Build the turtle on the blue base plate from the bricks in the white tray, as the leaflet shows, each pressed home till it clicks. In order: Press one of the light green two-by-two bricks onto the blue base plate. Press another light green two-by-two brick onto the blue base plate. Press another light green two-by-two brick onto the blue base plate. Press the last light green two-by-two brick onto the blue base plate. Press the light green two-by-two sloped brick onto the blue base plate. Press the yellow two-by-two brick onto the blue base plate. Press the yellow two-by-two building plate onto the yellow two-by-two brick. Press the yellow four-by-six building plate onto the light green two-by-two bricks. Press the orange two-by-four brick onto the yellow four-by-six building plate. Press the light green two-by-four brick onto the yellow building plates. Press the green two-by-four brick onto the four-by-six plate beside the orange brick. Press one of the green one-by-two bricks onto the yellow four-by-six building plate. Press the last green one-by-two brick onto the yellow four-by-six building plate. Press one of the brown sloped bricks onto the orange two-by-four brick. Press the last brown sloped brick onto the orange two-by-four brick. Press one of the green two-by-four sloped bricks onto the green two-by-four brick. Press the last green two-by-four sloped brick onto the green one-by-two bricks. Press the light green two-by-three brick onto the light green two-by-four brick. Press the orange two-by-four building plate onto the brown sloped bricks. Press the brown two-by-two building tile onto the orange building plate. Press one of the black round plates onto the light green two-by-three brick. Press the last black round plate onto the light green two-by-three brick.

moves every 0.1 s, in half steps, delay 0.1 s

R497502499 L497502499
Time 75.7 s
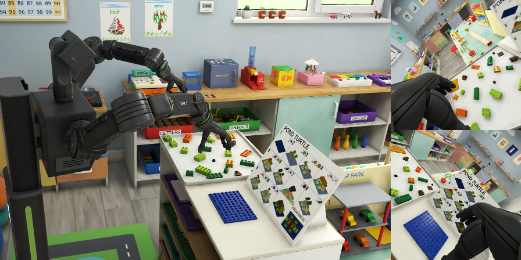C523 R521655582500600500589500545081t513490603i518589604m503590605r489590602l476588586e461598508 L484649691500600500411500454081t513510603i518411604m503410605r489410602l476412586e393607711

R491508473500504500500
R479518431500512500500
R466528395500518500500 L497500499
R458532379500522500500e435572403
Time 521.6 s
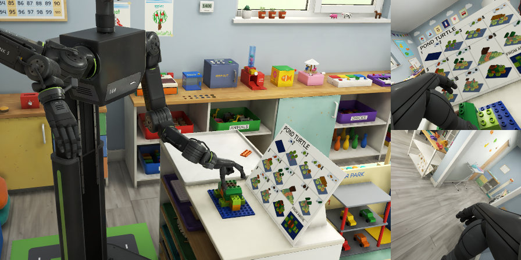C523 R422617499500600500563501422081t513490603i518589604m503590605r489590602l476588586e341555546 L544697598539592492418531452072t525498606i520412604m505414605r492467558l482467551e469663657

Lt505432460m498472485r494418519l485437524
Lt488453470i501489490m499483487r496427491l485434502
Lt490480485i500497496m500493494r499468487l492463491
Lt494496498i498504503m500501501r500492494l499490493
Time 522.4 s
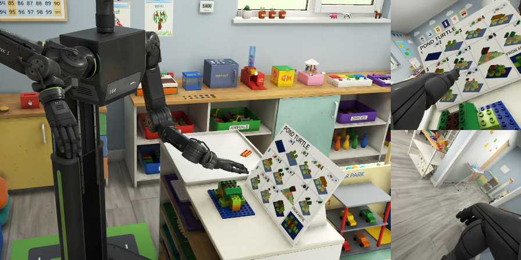C523 R422617499500600500563501422081t513490603i518589604m503590605r489590602l476588586e341555546 L544697598539592492418531452007t548425571i516405602m503404604r487403598l468410582e469663657

Lt478527494r503530458l506536466
Ll505510474
Lt493508499i500503499m500501496r500500493l503501493
Lt496503498i500504499l501500496
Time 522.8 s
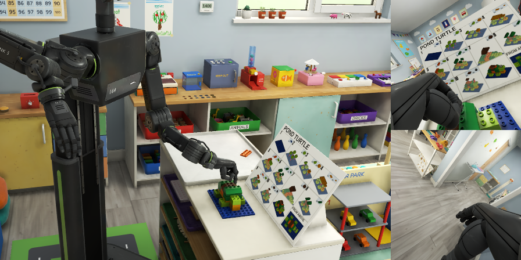C523 R422617499500600500563501422081t513490603i518589604m503590605r489590602l476588586e341555546 L544697598539592492418531452000t521459569i514455606m505463564r492466558l480467554e469663657

L499508503m500500499r500500499
L499518503i501504499e487502494
L499524503497500499500e482502492
L496528502i500501500e479502491
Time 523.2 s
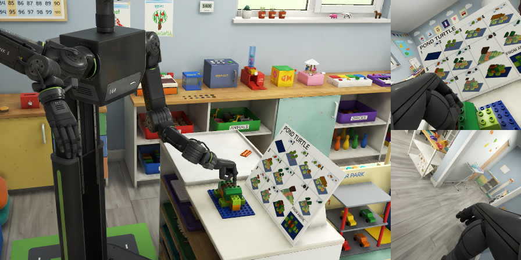C523 R422617499500600500563501422081t513490603i518589604m503590605r489590602l476588586e341555546 L544698598539592491418531452000t517462568i514459605m505463563r492466555l481467551e469663657

L498524501e486502493
L498522501
L499518503
L499516503
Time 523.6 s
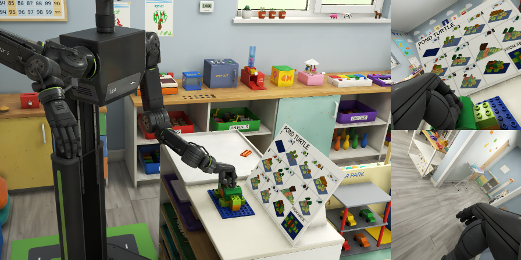C523 R422617499500600500563501422081t513490603i518589604m503590605r489590602l476588586e341555546 L543702598540591491418531452000t517462567i514460605m505463563r492466555l481467550e466663655

L499520503
L501526502
L502530504
L502532504
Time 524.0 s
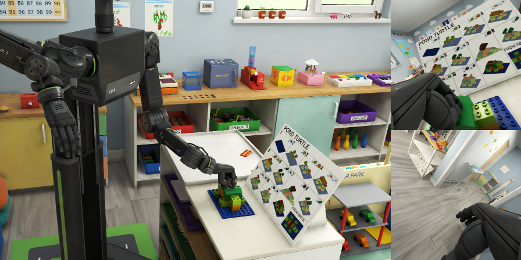C523 R422617499500600500563500422081t513490603i518589604m503590605r489590602l476588586e341555546 L543702597541591490418532452000t517462567i514458605m505463563r492466555l481467550e466663655

L502534504i500502499
L503538503
L504538505i501503499
L506506500500500500500i501505498
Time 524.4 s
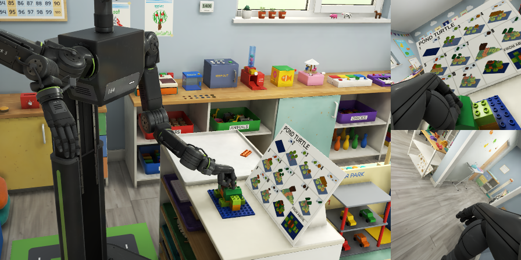C523 R421617499500600500563500422081t513490603i518589604m503590605r489590602l476588586e341555546 L543702597542590490418532452000t517462567i514458605m505463563r492466555l481467550e466663655

Li501507498
hold
Li500504499
hold
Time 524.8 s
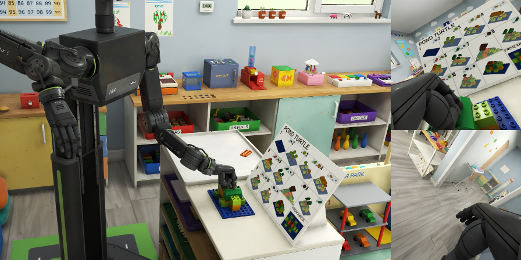C523 R422617499500600500563500422081t513490603i518589604m503590605r489590602l476588586e341555546 L544702597542590490419533452000t517462567i515461604m505463563r492466555l481467550e466663655

L498506501
L499504503
L497500503502500504500
L495492504502500506500i500501500
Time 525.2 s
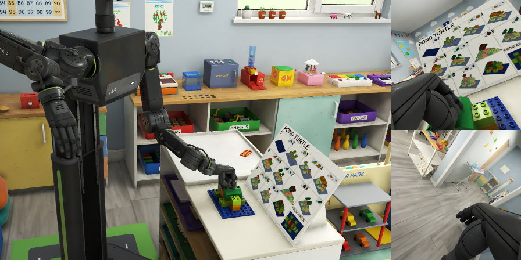C523 R422617499500600500563501422081t513490603i518589604m503590605r489590602l476588586e341555546 L543702597542590490419533452000t517463567i515461604m505463563r492466555l481467550e466663655

L490476513
L489462520i500499500e478504515
L489468522i500498501e477504513
L495482515
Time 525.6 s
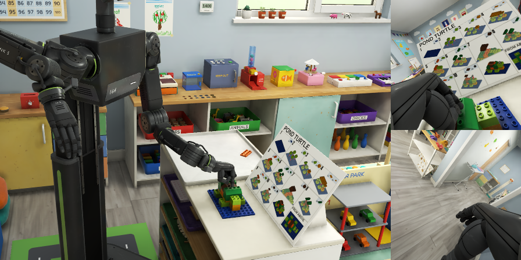C523 R422617499500600500563501422081t513490603i518589604m503590605r489590602l476588586e341555546 L542699598540591491418531453000t517463567i515462604m505463563r492466555l481467550e464664656

L499496507500500500500
hold
hold
hold
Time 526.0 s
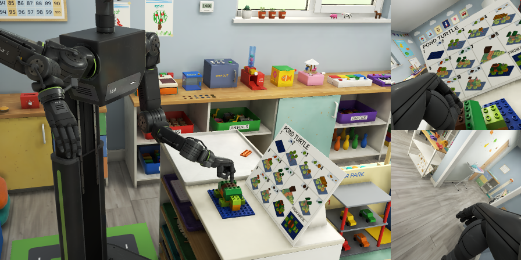C523 R422617499500600500563501422081t513490603i518589604m503590605r489590602l476588586e341555546 L542697600540591491418531453000t517463567i515459605m505463563r492466555l481467550e463664657

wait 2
Lt500500506i499494502m500500503
Lt499506523i499479504m499497517
Lt497525535i501463502m499481534
Lt496541530i503460498m500460538l501500500
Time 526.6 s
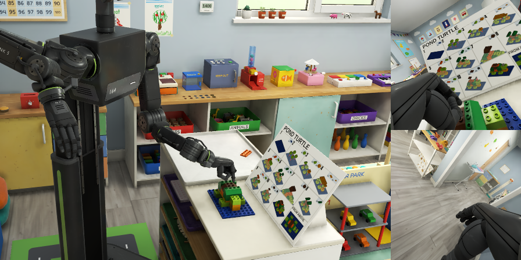C523 R422617499500600500563501422081t513490603i518589604m503590605r489590602l476588586e341555546 L542697600540591491418531453000t517463575i514452607m505464568r492466555l481467550e463664657

Lt497542513i505473496m501458524
Lt498526501i504486497m501468508
Lt499512497i503494498m501481500
Lt500504499
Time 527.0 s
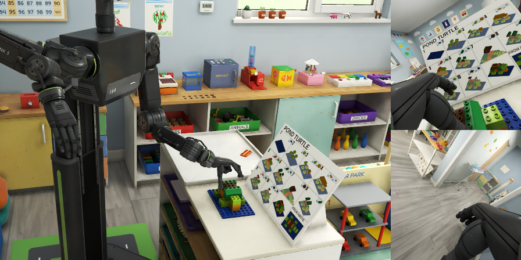C523 R422617499500600500563501422081t513490603i518589604m503590605r489590602l476588586e341555546 L542697600540591491418531453080t513508604i519413605m505418606r492466555l482467550e463664657

hold
Lt500499500i500501500m500501500
L497500514502508504500t500489501i500509501m500507500
L492498533506520510500t500484501i500515501m500513500
L487498553510532513500t500485501i500514501m500512500
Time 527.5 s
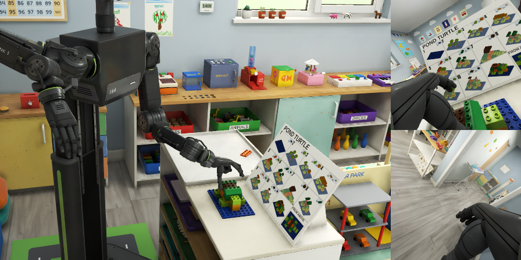C523 R422617499500600500563501422081t513490603i518589604m503590605r489590602l476588586e341555546 L542697600539592491417531453081t513507604i520414605m505413605r492466555l482467550e463664657

L482498561511538517500t500489500i500512500m500512500
L481500564513540516500i500505500m500505500
L481500566515540516500i500504500m500505500
L481500566517540515500t500495500m500502500e488492583
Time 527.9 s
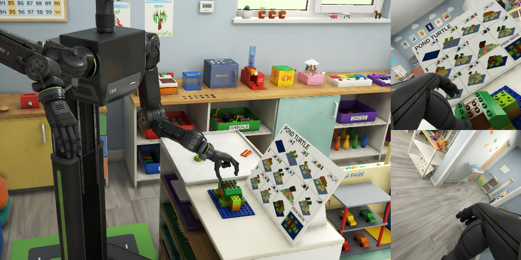C523 R422617499500600500563501422081t513490603i518589604m503590605r489590602l476588586e341555546 L539696609529595490407525473049t513491604i520430605m505428605r492466555l482467550e461665671

L480500568516538513500t501485498i500507499m500507499r500500498l500500498e487488581
L479500571518538512500t500498500i500502500m500502500r500499500l500500499
L479502575519538510500t499504500i500498500r500500501
L478502578519540510500r500500501l501500501
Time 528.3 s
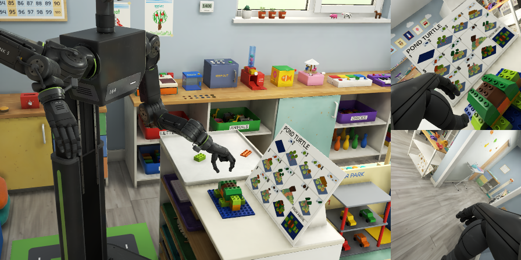C523 R422617499500600500563501422081t513490603i518589604m503590605r489590602l476588586e341555546 L535696621519598494402519497035t513481604i520435605m505433605r492466554l482467549e460663685

L475502581519540510500
L474502584521538509500t500502500
L471502589522538506500
L469504594522538506500
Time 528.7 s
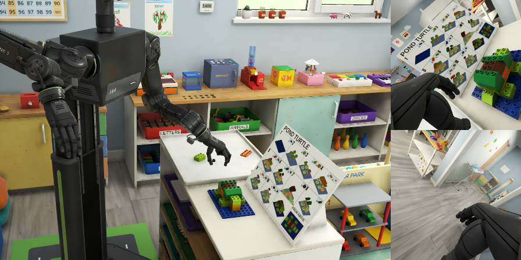C523 R422617499500600500563501422081t513490603i518589604m503590605r489590602l476588586e341555546 L531696633514599501403514519045t512489604i520431605m505432605r492466556l482468550e462656703

L468502602521540504500
L464502609521538504500e517384616
L462502619520538503500
L458506625520534501500
